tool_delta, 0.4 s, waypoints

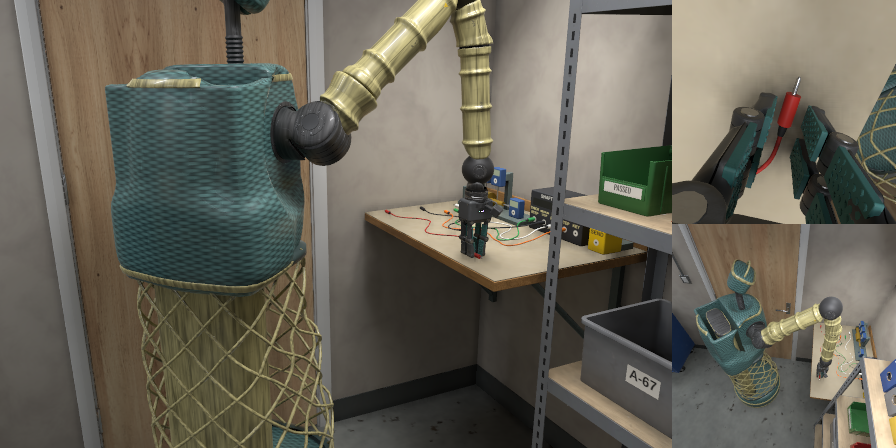R 384 541 1608, -1 100 0, -92 -1 -39, 25. Base. Camera 564, 0 28 96, 100 2 0

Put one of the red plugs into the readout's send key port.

R500500505500500500475 B500500500
